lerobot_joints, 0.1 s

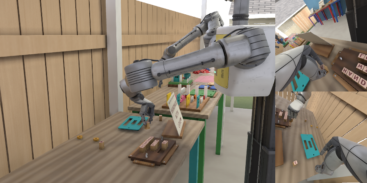R joints 74 123 -106 128 111 -21 -28, 385 -547 220, 0 0 -100, 89 46 0, 24, tips 14 23 134, 16 79 135, 7 47 80, -11 44 71. L joints 75 17 -83 96 103 -56 -54, 444 -155 104, 1 0 -100, 73 69 1, 6, tips 16 -34 134, 17 -66 135, 7 -48 68, -11 -46 60. Torso joints 840. Base. Camera 447 1145 543, 3 -98 -21, -100 -3 -1
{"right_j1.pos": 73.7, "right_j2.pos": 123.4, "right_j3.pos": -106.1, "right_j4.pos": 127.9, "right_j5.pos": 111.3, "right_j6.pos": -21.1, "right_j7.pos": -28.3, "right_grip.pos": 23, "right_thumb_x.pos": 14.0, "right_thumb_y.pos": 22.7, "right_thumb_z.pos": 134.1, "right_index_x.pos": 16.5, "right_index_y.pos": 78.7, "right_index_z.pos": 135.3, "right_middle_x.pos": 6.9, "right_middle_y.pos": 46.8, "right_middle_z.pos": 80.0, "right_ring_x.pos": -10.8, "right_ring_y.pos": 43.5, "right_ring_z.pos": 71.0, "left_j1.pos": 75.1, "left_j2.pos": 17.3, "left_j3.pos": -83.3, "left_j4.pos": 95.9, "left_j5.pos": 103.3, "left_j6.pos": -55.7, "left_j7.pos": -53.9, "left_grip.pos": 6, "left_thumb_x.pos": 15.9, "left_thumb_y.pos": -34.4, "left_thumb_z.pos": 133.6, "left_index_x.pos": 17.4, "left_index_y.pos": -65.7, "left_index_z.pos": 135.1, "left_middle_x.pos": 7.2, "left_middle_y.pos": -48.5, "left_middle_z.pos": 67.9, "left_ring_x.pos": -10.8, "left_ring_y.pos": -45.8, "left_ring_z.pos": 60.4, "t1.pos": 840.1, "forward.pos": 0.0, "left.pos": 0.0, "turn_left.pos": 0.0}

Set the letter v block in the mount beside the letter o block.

{"right_j1.pos": 81.5, "right_j2.pos": 115.1, "right_j3.pos": -116.7, "right_j4.pos": 120.0, "right_j5.pos": 134.5, "right_j6.pos": -27.8, "right_j7.pos": -67.3, "right_grip.pos": 23, "right_thumb_x.pos": 14.1, "right_thumb_y.pos": 22.6, "right_thumb_z.pos": 134.1, "right_index_x.pos": 16.4, "right_index_y.pos": 78.7, "right_index_z.pos": 135.3, "right_middle_x.pos": 6.9, "right_middle_y.pos": 46.8, "right_middle_z.pos": 79.7, "right_ring_x.pos": -10.9, "right_ring_y.pos": 43.1, "right_ring_z.pos": 71.4, "left_j1.pos": 73.4, "left_j2.pos": 26.1, "left_j3.pos": -89.3, "left_j4.pos": 110.6, "left_j5.pos": 82.9, "left_j6.pos": -41.8, "left_j7.pos": -20.7, "left_grip.pos": 0, "left_thumb_x.pos": 16.8, "left_thumb_y.pos": -44.9, "left_thumb_z.pos": 130.9, "left_index_x.pos": 18.3, "left_index_y.pos": -56.0, "left_index_z.pos": 132.2, "left_middle_x.pos": 7.1, "left_middle_y.pos": -48.0, "left_middle_z.pos": 68.2, "left_ring_x.pos": -10.8, "left_ring_y.pos": -45.5, "left_ring_z.pos": 60.6, "t1.pos": 840.1, "forward.pos": -0.1, "left.pos": 0.0, "turn_left.pos": 0.0}
